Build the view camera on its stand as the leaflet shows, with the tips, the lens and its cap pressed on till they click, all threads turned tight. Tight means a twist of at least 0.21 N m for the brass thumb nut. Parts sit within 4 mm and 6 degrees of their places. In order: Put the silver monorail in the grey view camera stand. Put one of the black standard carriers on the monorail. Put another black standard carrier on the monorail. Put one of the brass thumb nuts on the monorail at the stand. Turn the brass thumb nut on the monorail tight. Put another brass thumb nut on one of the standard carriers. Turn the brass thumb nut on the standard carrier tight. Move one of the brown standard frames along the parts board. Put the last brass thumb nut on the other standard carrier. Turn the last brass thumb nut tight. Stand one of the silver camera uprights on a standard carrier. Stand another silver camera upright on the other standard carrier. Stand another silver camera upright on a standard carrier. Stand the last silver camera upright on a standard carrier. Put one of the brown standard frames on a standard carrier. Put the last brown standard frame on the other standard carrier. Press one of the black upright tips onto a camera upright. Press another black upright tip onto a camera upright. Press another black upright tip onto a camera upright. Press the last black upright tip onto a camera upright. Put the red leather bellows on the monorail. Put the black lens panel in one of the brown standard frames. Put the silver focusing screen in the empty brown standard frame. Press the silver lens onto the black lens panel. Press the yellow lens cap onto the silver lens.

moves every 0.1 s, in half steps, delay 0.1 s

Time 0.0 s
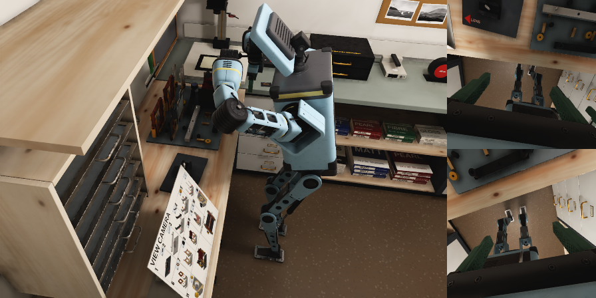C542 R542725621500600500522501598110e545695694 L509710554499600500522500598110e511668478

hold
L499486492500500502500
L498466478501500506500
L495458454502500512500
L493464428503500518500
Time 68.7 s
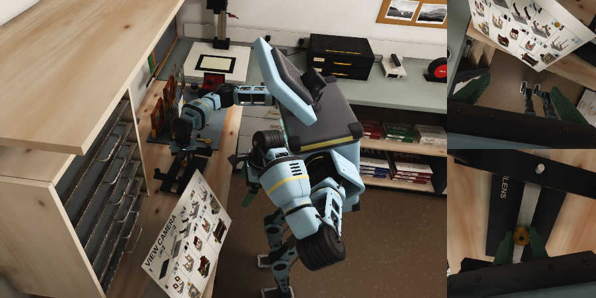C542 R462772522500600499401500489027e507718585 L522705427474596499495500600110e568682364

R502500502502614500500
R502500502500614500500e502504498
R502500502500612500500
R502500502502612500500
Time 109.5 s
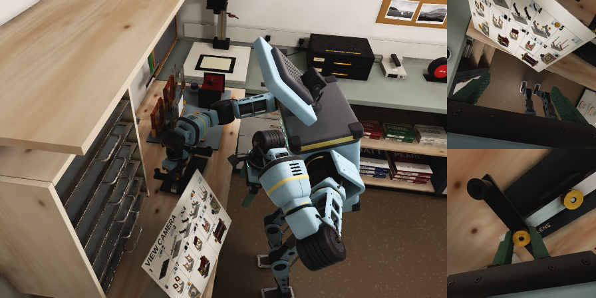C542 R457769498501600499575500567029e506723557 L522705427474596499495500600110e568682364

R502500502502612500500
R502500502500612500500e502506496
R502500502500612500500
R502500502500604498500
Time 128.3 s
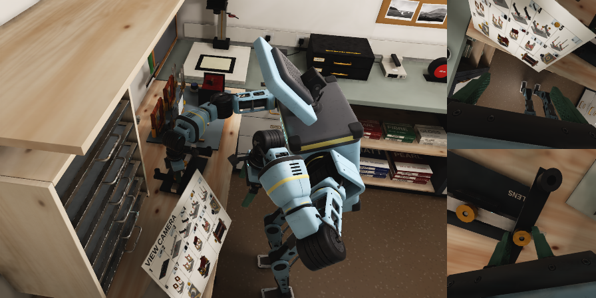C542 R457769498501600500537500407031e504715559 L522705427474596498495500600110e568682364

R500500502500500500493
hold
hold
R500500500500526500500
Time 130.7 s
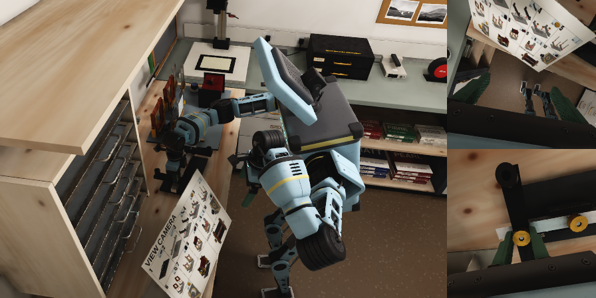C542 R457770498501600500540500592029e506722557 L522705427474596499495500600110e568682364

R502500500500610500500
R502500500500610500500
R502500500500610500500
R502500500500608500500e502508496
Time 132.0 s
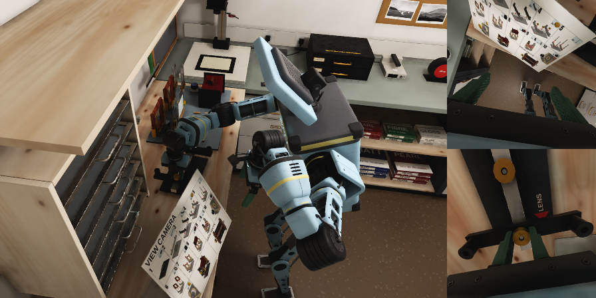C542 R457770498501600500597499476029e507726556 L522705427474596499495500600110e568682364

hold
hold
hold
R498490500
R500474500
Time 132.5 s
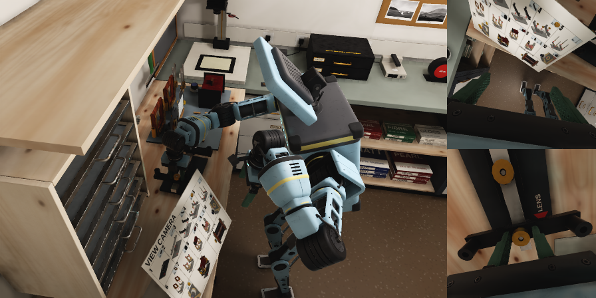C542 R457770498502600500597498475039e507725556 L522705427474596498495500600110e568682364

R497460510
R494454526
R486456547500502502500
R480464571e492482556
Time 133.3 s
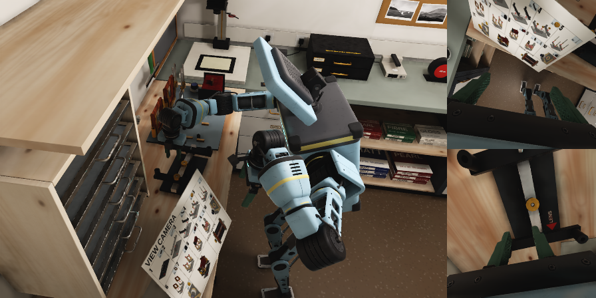C542 R451754521501600499596499473039e505719574 L522705427474596499495500600110e568682364

R475484586
R480486575
R486490551
R494496522
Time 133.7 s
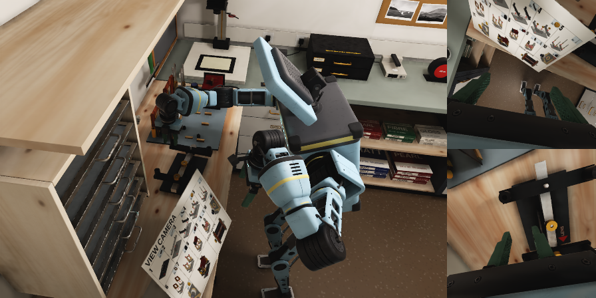C542 R446751539501600499596499473039e506718582 L522705427474596499495500600110e568682364

hold
hold
hold
hold
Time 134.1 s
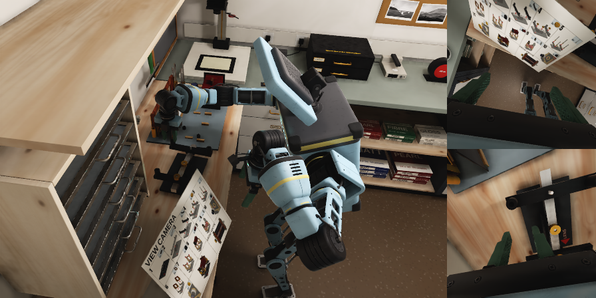C542 R446751540501600499596499473039e506717583 L522705427474596498495500600110e568682364

hold
B500497501
B499492504
B499487506
B499482508
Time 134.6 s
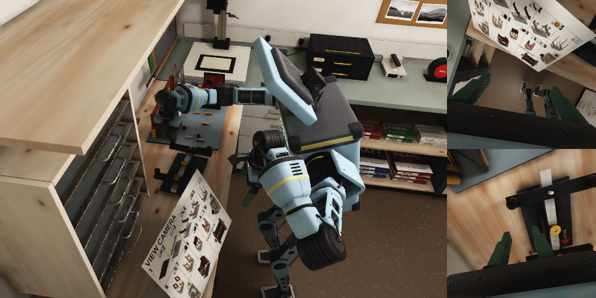C542 R446751541501600500596499474039e505718585 L523705428474596498494500600110e569682367

R500500504 B498477510
B498473513
B498470514
B497467515
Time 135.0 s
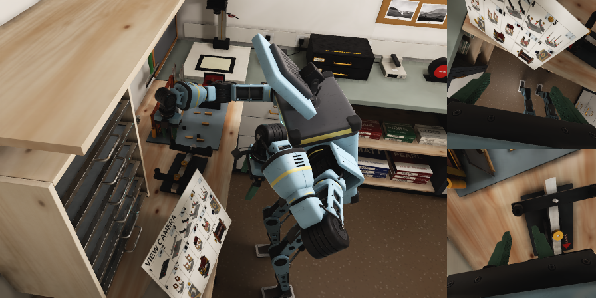C542 R445751546501600500597499477039e503717593 L526705436474596498491500600110e575682377

B497465516
B497464517
B497464517
B498465516
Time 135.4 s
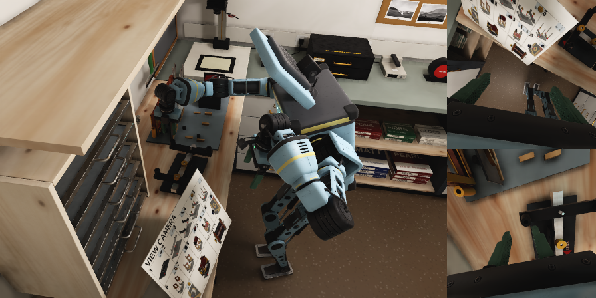C542 R443751554501600500598499482039e499717604 L529705448474596496486500599110e582682392

B498467515
B498468514
B498471513
B498475512
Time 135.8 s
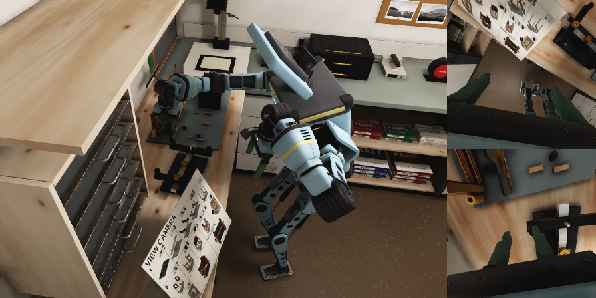C542 R441751562501600500599499486039e494717613 L532705460474596495482500598110e586682405

B498480510
B498485507
B499489505
hold
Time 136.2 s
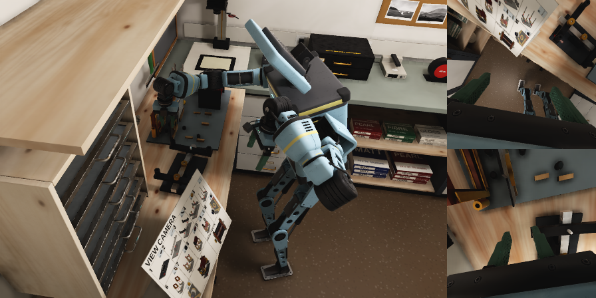C542 R440751566501600500599499489039e492718618 L534705467474596494479500598110e589682412

hold
hold
hold
hold
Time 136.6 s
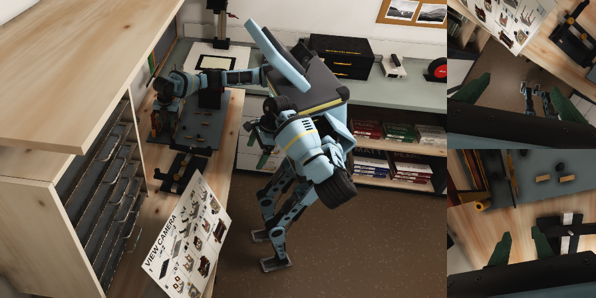C542 R440751566501600500599499489039e492718618 L534705466474596494479500598110e589682412

hold
hold
hold
R499498504500500500497
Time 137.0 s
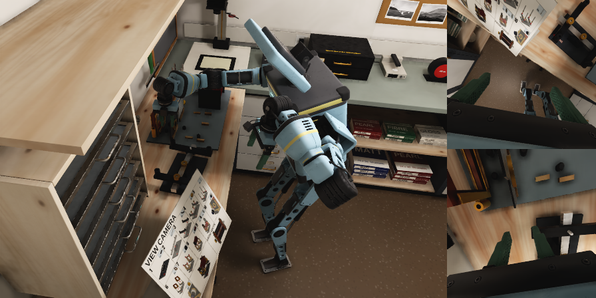C542 R440751566501600500599499489039e492718618 L534705467474596494479500598110e589682412

R490488522
R478478546
R467470564
R463464575500502500500e499460535
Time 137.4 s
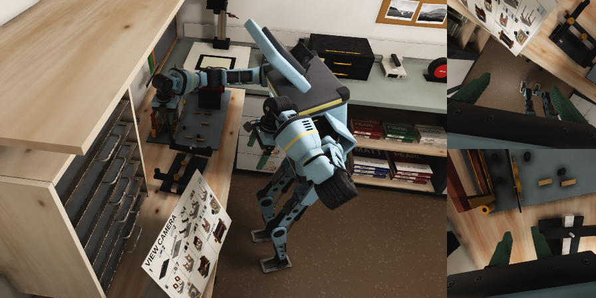C542 R437748573501600500599499489036e492715622 L534705467474596494479500598110e589682412

R461462581e499454535
R460462585e501460527
R460464585500502500500e502466517
R461470583e502468509
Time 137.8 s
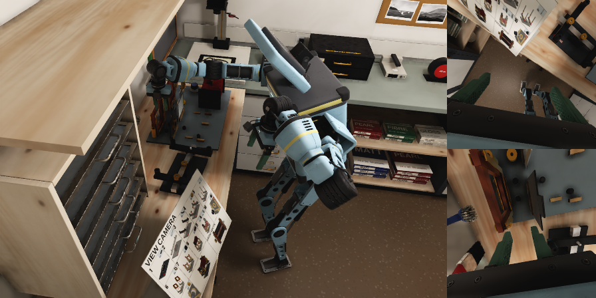C542 R428739591501600499599499488036e492706628 L534705467474596494479500598110e589682412

R465492572501502502500e500480506
R472514553501502502500
R484534529
R496542507
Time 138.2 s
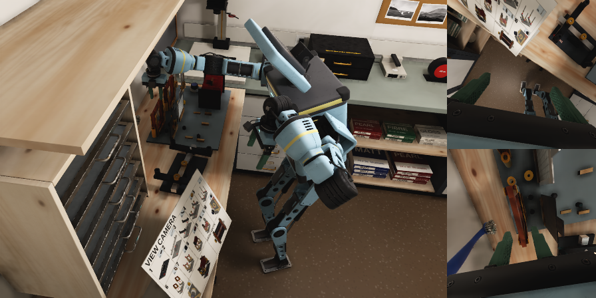C542 R422739605501600499599499487036e492704629 L534705467474596494479500598110e589682412

R500528500
hold
hold
hold
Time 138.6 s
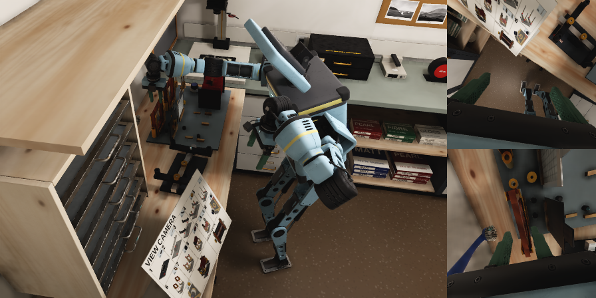C542 R421744605501600499599499487036e492706629 L534705467474596494479500598110e589682412

R500524500
R500546500
R500550502
R498536500
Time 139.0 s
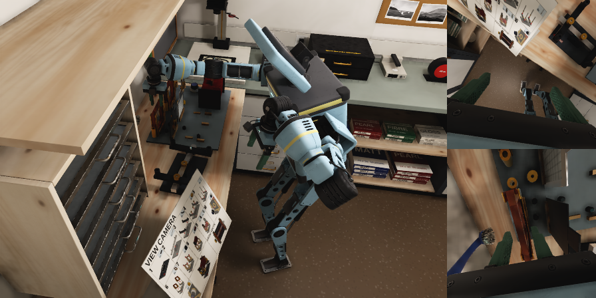C542 R421752605501600499599499487036e493711630 L534705467474596494479500598110e589682412

R500520500
hold
R500502500
hold
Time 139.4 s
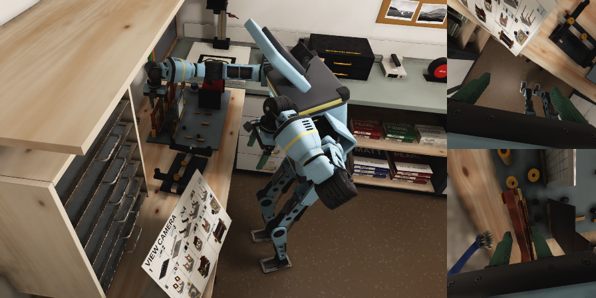C542 R421754605500600499599499487036e493712630 L534705467474596494479500598110e589682412

R500500500
hold
hold
hold
hold
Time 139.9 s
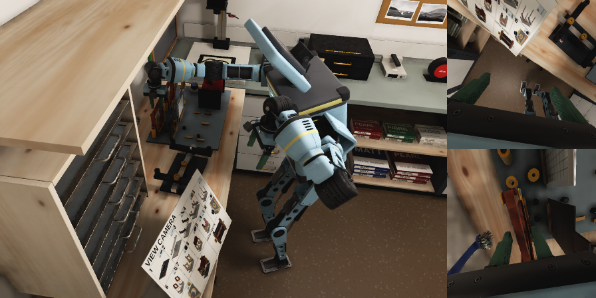C542 R421754605501600499599499487036e493712630 L534705467474596494479500598110e589682412

R500498500500500500465
hold
R500500500
hold
hold
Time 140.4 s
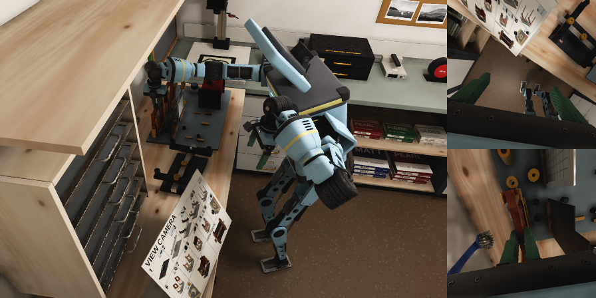C542 R421754605500600499599499487012e493712630 L534705467474596494479500598110e589682412

hold
R500490500
R500472500
R500450500
R500430500
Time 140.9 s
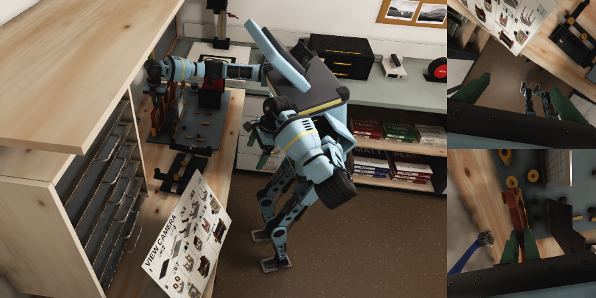C542 R421749605501600499599499487012e492709630 L533705467474596494479500598110e589682412

R502416499
R505402497
R511396497500498500500
R522394495500496500500e507440498
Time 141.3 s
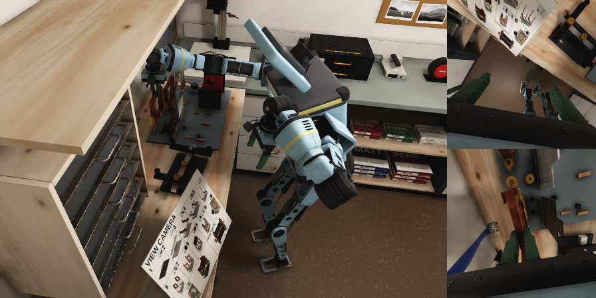C542 R423728605501600499599499487012e492698626 L534705467474596494479500598110e589682412

R537400493500494500500e514446520
R554408491500494502500e517446546
R571424487500494502500e523448564
R586446485500494500500e529458571
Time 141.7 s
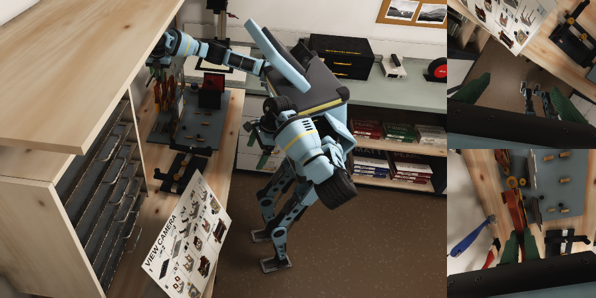C542 R434708602499600499600501492012e496686635 L534705467474596494479500598110e589682412

R590468486500494498500e530468567
R582484486e529474557
R558496490499498498500e521480538
R526498494
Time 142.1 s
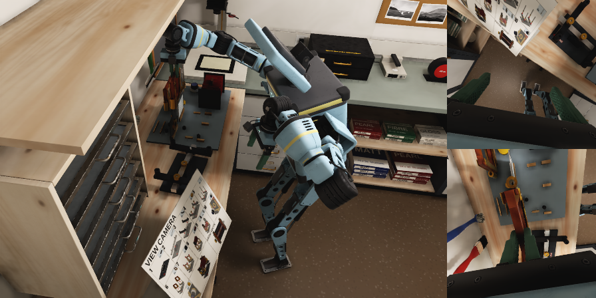C542 R449703600499600500600501495012e501681645 L534705467474596494479500598110e589682412

hold
hold
hold
hold
